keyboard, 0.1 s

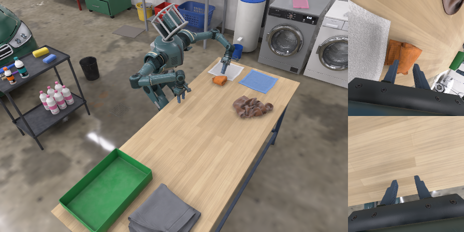R -1 1206 1418, 1 100 0, -59 0 -81, 42. L 362 1272 1834, -31 77 -56, -38 -64 -67, 36. Base. Camera 1350, -3 69 72, 100 4 0

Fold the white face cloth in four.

L> a1 r3 i3 l2 z4
